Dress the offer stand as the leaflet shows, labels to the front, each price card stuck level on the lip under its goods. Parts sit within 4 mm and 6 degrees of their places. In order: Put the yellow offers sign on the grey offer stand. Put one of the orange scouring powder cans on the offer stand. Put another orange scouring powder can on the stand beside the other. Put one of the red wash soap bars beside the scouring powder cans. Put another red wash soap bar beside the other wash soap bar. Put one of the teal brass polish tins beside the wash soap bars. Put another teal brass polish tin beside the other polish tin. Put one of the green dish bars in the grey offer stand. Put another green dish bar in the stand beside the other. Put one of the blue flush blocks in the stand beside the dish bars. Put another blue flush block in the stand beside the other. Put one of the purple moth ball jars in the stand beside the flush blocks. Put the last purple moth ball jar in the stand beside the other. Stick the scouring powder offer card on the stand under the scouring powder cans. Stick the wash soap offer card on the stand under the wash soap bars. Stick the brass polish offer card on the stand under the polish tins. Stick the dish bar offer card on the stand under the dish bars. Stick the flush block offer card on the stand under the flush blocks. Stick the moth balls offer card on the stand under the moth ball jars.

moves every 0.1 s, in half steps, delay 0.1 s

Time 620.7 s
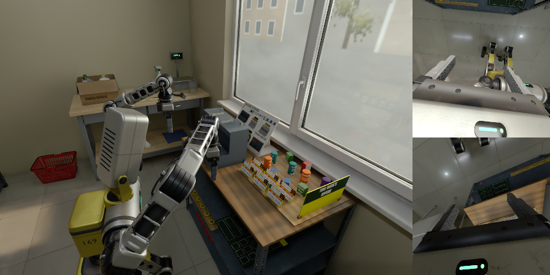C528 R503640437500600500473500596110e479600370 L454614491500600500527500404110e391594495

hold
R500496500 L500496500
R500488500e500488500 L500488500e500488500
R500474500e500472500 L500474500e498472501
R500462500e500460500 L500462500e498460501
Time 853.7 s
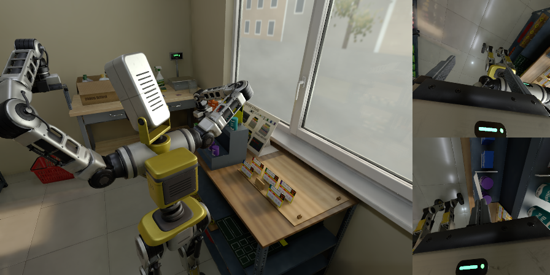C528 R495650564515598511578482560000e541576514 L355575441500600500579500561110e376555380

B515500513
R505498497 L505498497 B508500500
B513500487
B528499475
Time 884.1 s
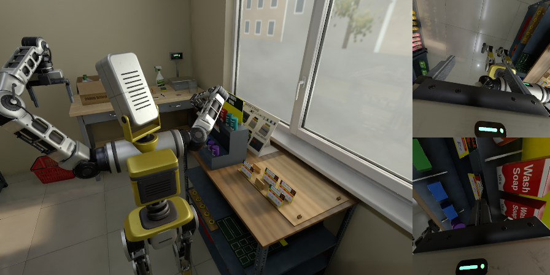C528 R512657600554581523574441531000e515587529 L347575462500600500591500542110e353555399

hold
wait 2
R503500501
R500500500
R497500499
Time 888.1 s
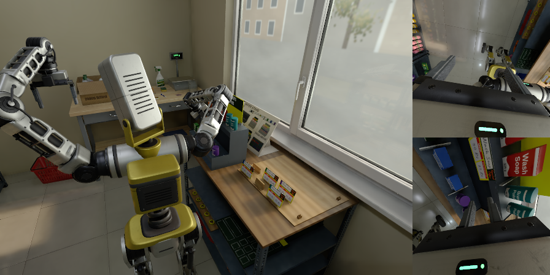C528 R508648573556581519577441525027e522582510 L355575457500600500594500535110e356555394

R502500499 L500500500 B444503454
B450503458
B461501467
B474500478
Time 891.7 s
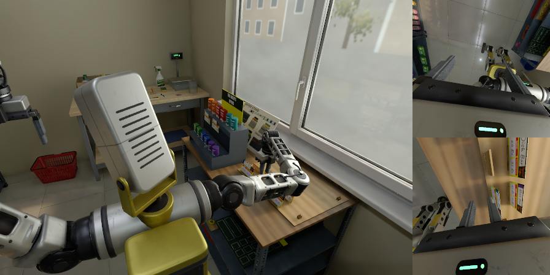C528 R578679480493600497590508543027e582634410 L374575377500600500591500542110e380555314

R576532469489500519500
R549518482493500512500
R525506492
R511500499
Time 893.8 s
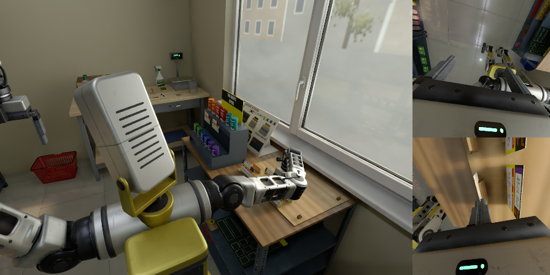C528 R593699472476597489587526542000e581637411 L374575377500600500591500542110e380555314

R500498500
R503482501
R504464503
R497446508501500497500
R487438513503500492500
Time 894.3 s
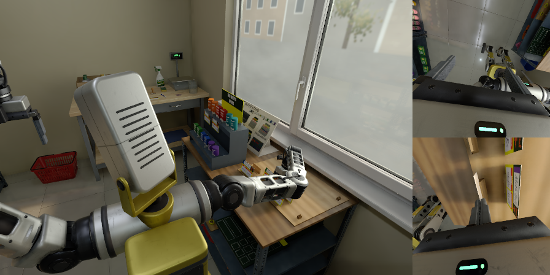C528 R594695472476597489587526542000e581635411 L374575377500600500591500542110e380555314

R453442527507500483500
R420452542512502474500
R401458549514502469500
R396458551514502466500
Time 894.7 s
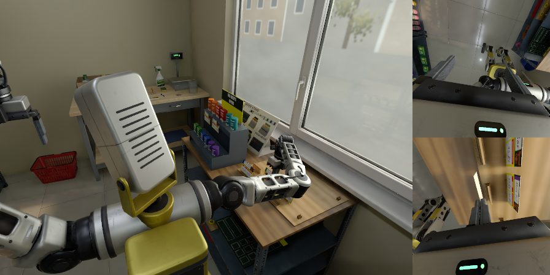C528 R584683478488599494590513542000e582633409 L374575377500600500591500542110e380555314

R396456551515502468500
R400456550515502468500
R400456550515504468500
R398456550515504468500
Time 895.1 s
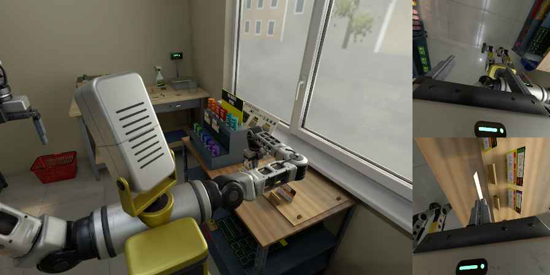C528 R562673489514599506590485541000e580615418 L374575377500600500591500542110e380555314

R393456550515502468500
R392456553515500468500
R397456549514502471500
R406458544515502472500e385466552
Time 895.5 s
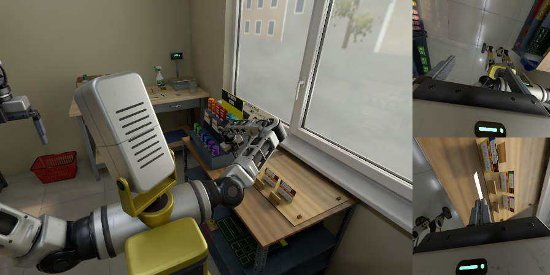C528 R539664499539591516583458536000e558590435 L374575377500600500591500542110e380555314

R427470534512500479500
R453480523506500486500
R478490511504500494500
hold
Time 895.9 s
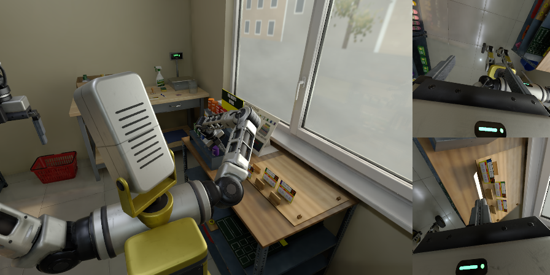C528 R523657507553582522575442532000e537585444 L374575377500600500591500542110e380555314

hold
hold
hold
hold
B503500500
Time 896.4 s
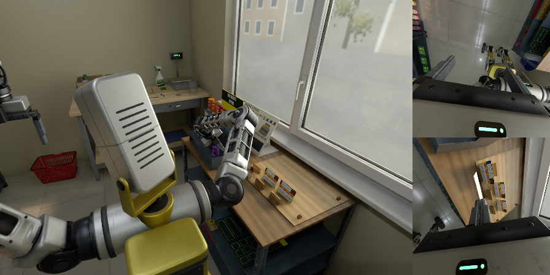C528 R522657507554581523575442531000e536584444 L374575377500600500591500542110e380555314

B513500500
R499500503 B526500500
B540500500
B551500500
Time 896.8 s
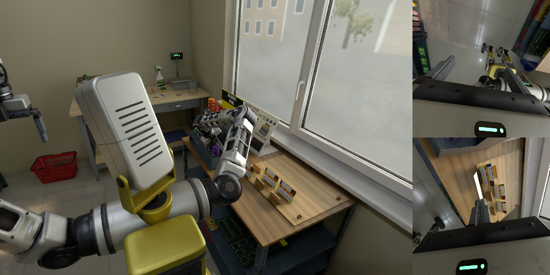C528 R520656511553581523575442531000e534584449 L372575381500600501591500542110e378555319

B558500500
B560500500
B559500499
B555500499
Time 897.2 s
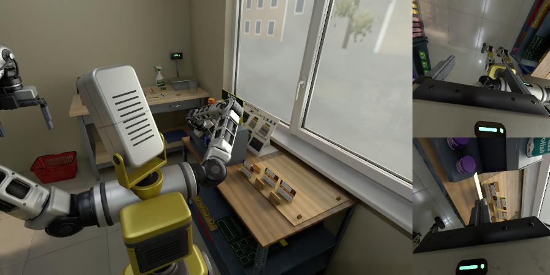C528 R510657534554581523575442531000e524584471 L361575404500600500591500542110e368555341

B547500500
B535500500
B521500500
hold
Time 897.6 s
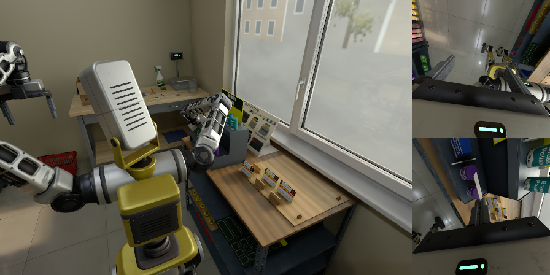C528 R501657553554581523575442531000e515584490 L352575424500600500591500542110e359555360

hold
hold
hold
hold
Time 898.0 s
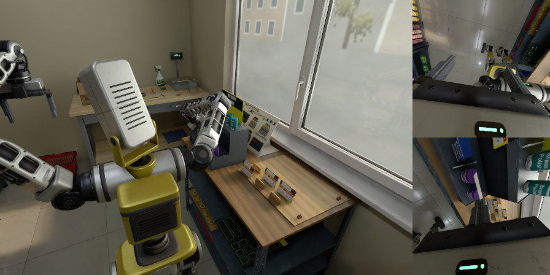C528 R501656554554581523575442531000e515584491 L352575424500600500591500542110e358555361

hold
hold
R514500506
R529500517
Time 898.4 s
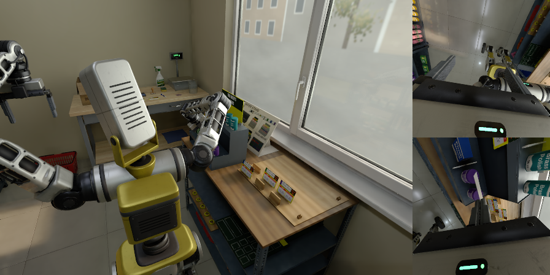C528 R501656554554581523575442531000e515584491 L352575424500600500591500542110e358555362

R550502529
R562502534499500498500
R554502529
R537500520
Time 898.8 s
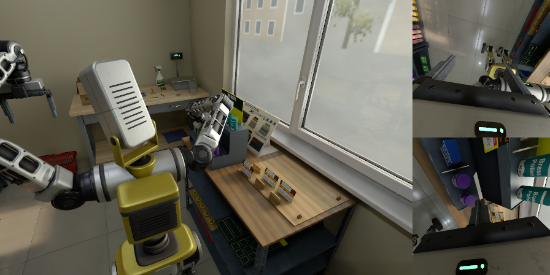C528 R510657560554581523575441531000e518586491 L352575424500600500591500542110e358555362

R519500511
R506500504
hold
hold
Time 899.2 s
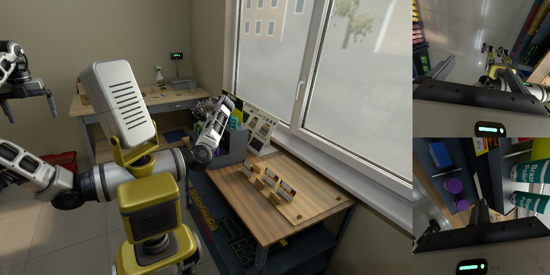C528 R515657563554581523575441531000e519588491 L352575424500600500591500542110e358555362

hold
hold
hold
R499500498
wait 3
R514500506
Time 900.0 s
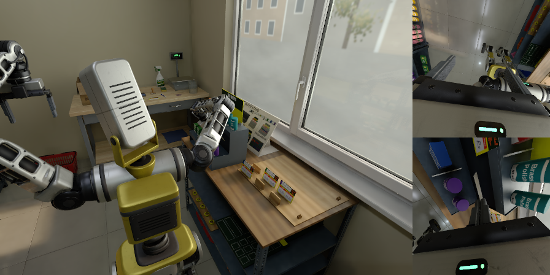C528 R515657563554581523575441531000e519587491 L352575424500600500591500542110e358555362

R529500510
R538502515502500499500
R538500515
R530500512
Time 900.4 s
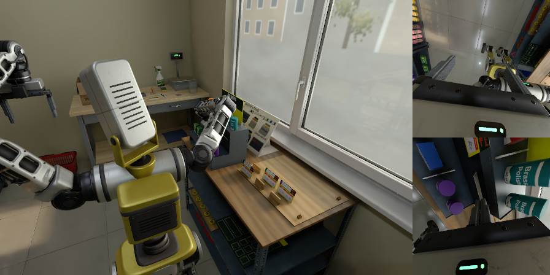C528 R522657565554581523574441531000e521588491 L352575424500600500591500542110e358555362

R520500508
R513500505
R513500505
R512500505
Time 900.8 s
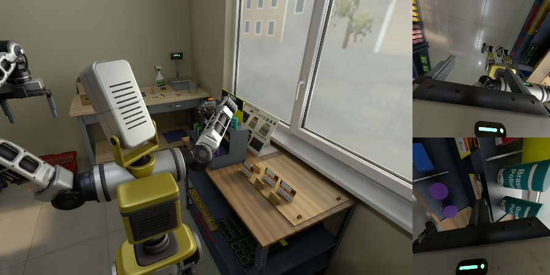C528 R526657567554581523574441531000e522589491 L352575424500600500591500542110e358555362

R509500505
hold
hold
hold
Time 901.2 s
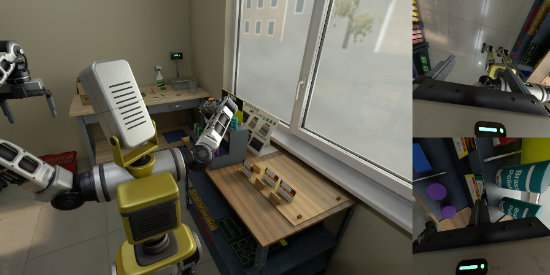C528 R527657567554581523575441531000e523590491 L352575424500600500591500542110e358555362

R503502501
R500502500
R497502499
R496500497
hold
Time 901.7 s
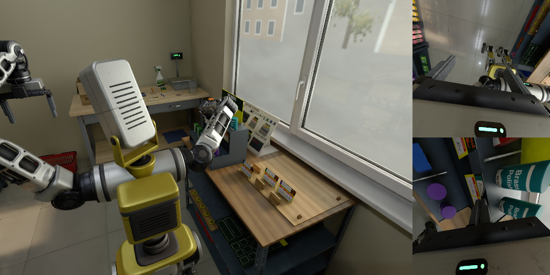C528 R527657567554581524574441531000e523590491 L352575424500600500591500542110e358555362

R496500497
hold
hold
R497500499501500502510
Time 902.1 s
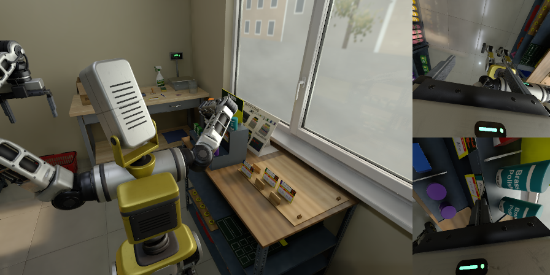C528 R526657567555580524574440531000e523589491 L352575425500600500591500542110e358555362

R497500499501500502509
R500498500500500500500
hold
R495494498
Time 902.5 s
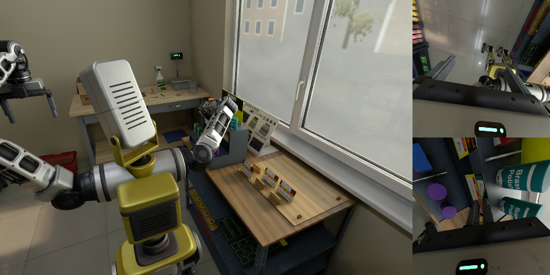C528 R526657567554580524574441531008e523590491 L352575424500600500591500542110e358555362

R489486496e504500498
R488482495e503496496
hold
hold
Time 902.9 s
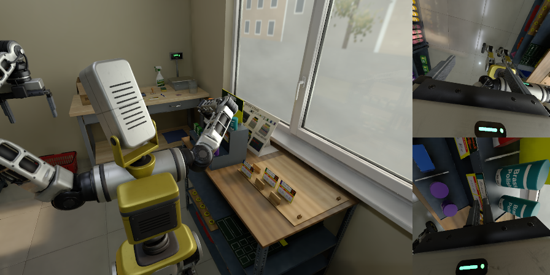C528 R525655566554581524574441531008e523589490 L352575424500600500591500542110e358555362

hold
hold
R487484495
R479466490500504500519
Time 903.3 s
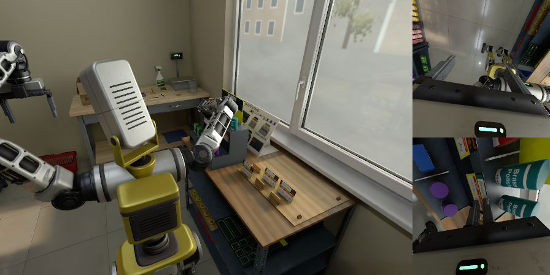C528 R525655566554581523574441531008e523589490 L352575424500600500591500542110e358555362

R484442481500522504500
R502434468501542506500
R543454443504562507500
R583486419504576507500
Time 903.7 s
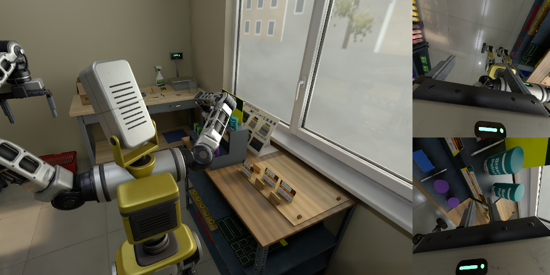C528 R523643560556582512581443513027e521584489 L352575424500600500591500542110e358555362

R601502406504582509500e570510465
R600504404506584508500e578518459
R598502405506584508500
R596502406504584509500e563512451
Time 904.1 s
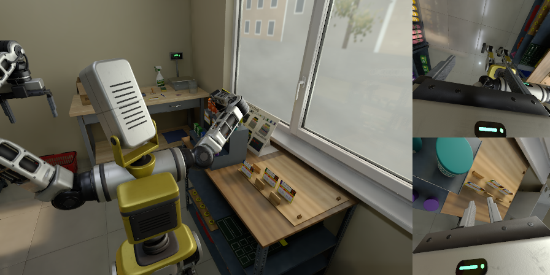C528 R544642541548586483577449461027e534586482 L352575424500600500591500542110e358555362

R592504410504582509500e546498453
R583504419504574507500e530486456
R564502439503556505500e519486466
R541500462504538503500e515496477
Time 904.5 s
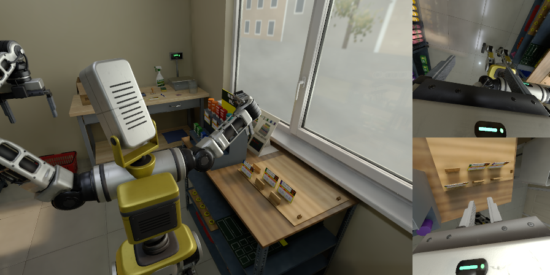C528 R563643522527590464546456423027e545586471 L352575424500600500591500542110e358555362

R522500480501520502500
hold
R502500499499500498500
hold
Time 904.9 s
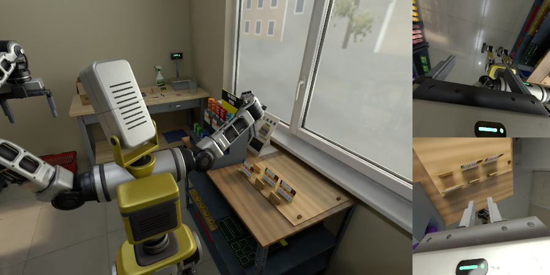C528 R567643519521590462536457417027e547586468 L352575424500600500591500542110e358555362

hold
hold
hold
B504500500
B516500500
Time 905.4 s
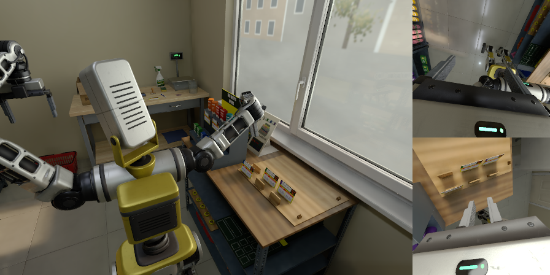C528 R567643519521590462536457417027e547585468 L352575424500600500591500542110e358555362

B532500501
B543500501
B544500501
B534500501
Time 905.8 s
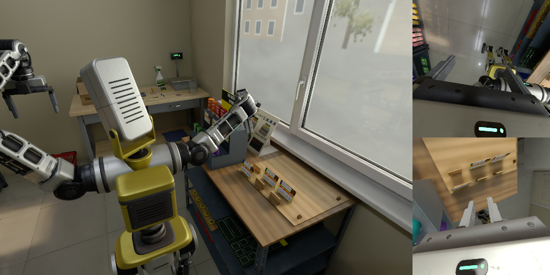C528 R560643532522590462536457417027e542585479 L346575438500600500591500542110e353555372

B518500501
hold
hold
hold
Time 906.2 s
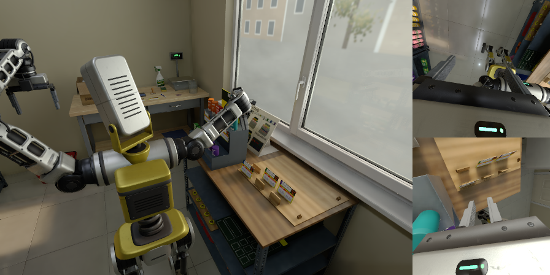C528 R557643539522590462536457418027e538585488 L343575444500600500591500542110e349555381

hold
hold
hold
hold
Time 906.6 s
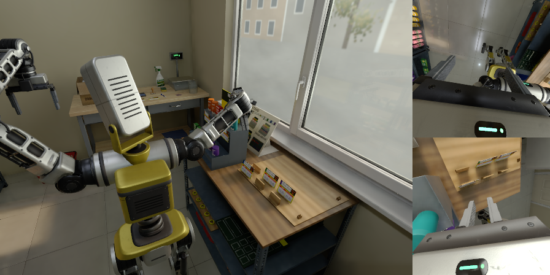C528 R557643538522590462536457418027e538585488 L343575443500600500591500542110e350555380

hold
R511510490502510499500
R524524477504524498500
R545544460505542497500
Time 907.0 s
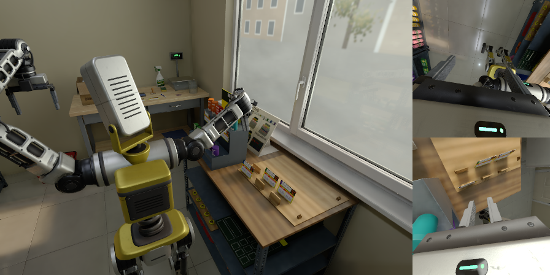C528 R559644537520590462532457415027e539586487 L343575443500600500591500542110e350555380

R561560448507558496500
R570570439507568496500
R575574434506572495500
R575576432508574494500
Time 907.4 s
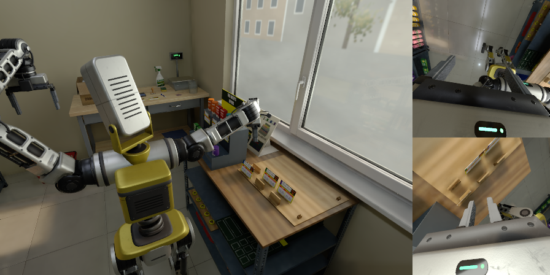C528 R572657525505592461490462408027e546593480 L343575443500600500591500542110e350555380

R578578432508574494500
R579576434508574494500
R579576434508572494500
R575570439506568495500
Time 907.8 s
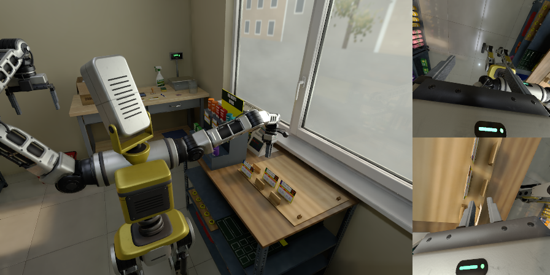C528 R589674511488594470441469426027e551599475 L343575443500600500591500542110e349555380

R568564444506562495500
R552548456504548496500
R535532472503530496500
R518516487501514497500
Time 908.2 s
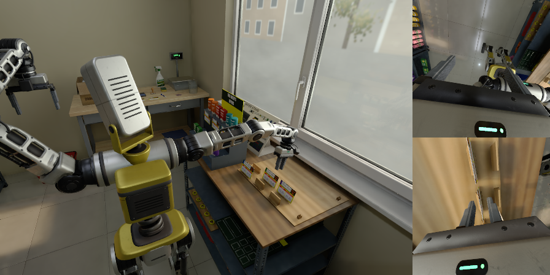C528 R602687500480596481415473455027e553612476 L343575443500600500591500542110e350555380

hold
R502500499500500500500
hold
hold
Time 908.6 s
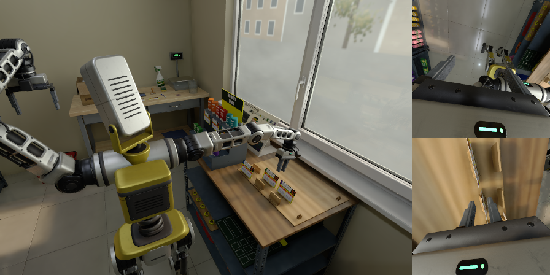C528 R604688499480596482413474458027e553616477 L343575443500600500591500542110e350555380

R498512496
R497526495
R494538492
R492544493
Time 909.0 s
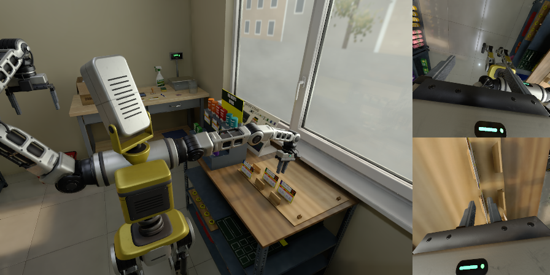C528 R603692499480596482413474458027e553617477 L343575443500600500591500542110e350555380

R494538492
R495530494
R496516497
hold
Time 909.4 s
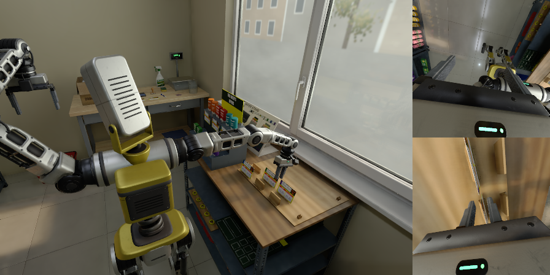C528 R602699497480596482413474458027e552619478 L343575443500600500591500542110e350555380

hold
R500500500500500500473
hold
hold
hold
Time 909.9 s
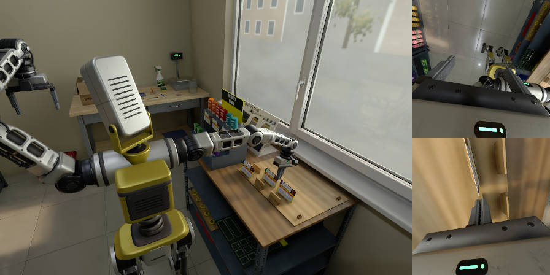C528 R602700497480596482413474458000e552619478 L343575443500600500591500542110e350555380

R500496500
R503480501
R504462503
R498442505
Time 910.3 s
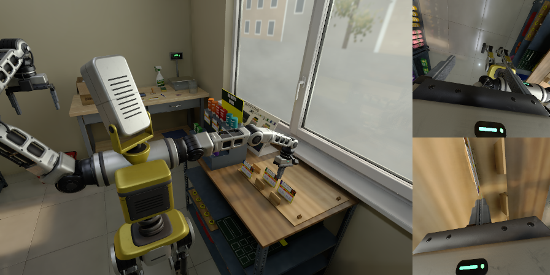C528 R602698497480596482413474458000e553618478 L343575443500600500591500542110e350555380

R487430511500502500500
R459428520
R432434529
R412430534499500503500
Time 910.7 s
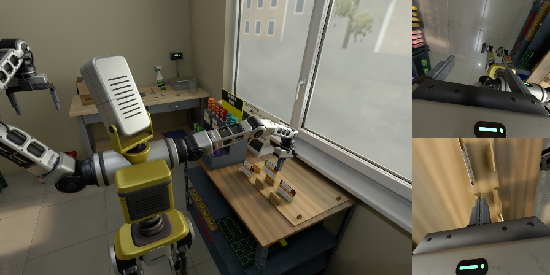C528 R598684500480596482412474459000e553604473 L343575443500600500591500542110e350555380

R401426538499502503500
R395426541
R392430542499504503500e469434482
R386440545
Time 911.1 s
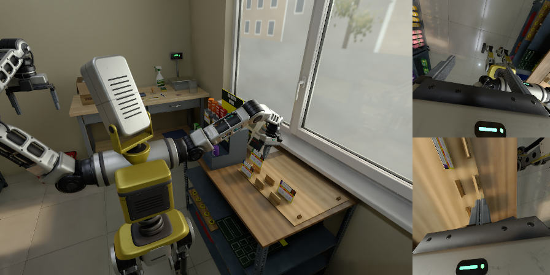C528 R577668508480596482412474459000e547584468 L343575443500600500591500542110e350555380

R380454546
R376472548500502504500
R375486549500504504500
R376496548
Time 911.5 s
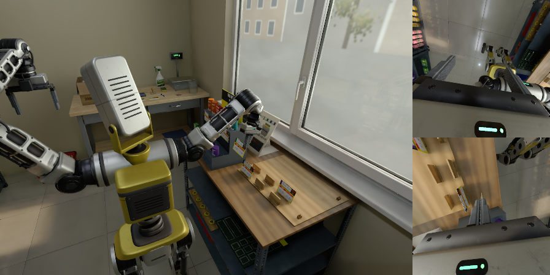C528 R552658518479596481412473461000e540573468 L343575443500600500591500542110e350555380

R380500546
R403500539500504504500
R433500526
R465502515
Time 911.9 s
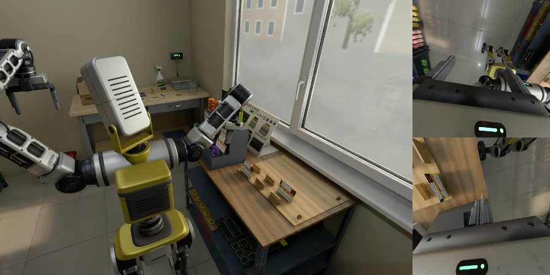C528 R527657527478596481412472462000e534570474 L343575443500600500591500542110e350555380

R487502504
hold
hold
R501500502
